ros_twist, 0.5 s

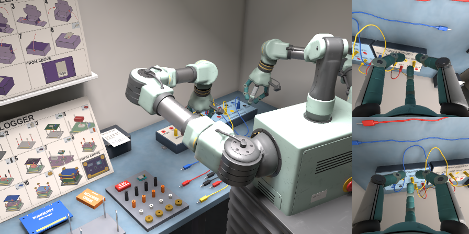R 605 -240 154, 18 19 -96, 29 93 24, 26, tips 0 -21 146, 18 11 146, -18 10 147. L 540 50 153, 24 -6 -97, -74 63 -23, 26, tips 0 21 146, 18 -11 146, -18 -11 147. Base. Camera -603 701 910, 78 -38 -49, -44 -90 0

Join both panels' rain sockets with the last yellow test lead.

right_twist: {linear: {x: -0.224, y: -0.101, z: -0.072}, angular: {x: -0.95, y: 0.14, z: 0.47}}
right_gripper: {position: 0.026}
right_thumb: {thumb_x: 0.000, thumb_y: 0.000, thumb_z: 0.000}
right_index: {index_x: 0.000, index_y: 0.000, index_z: 0.000}
right_middle: {middle_x: 0.000, middle_y: 0.000, middle_z: 0.000}
left_twist: {linear: {x: -0.260, y: 0.084, z: -0.072}, angular: {x: 0.66, y: 0.66, z: -0.33}}
left_gripper: {position: 0.026}
left_thumb: {thumb_x: 0.000, thumb_y: 0.000, thumb_z: 0.000}
left_index: {index_x: 0.000, index_y: 0.000, index_z: 0.000}
left_middle: {middle_x: 0.000, middle_y: 0.000, middle_z: 0.000}
cmd_vel: {linear: {x: 0.000, y: 0.000}, angular: {z: 0.000}}
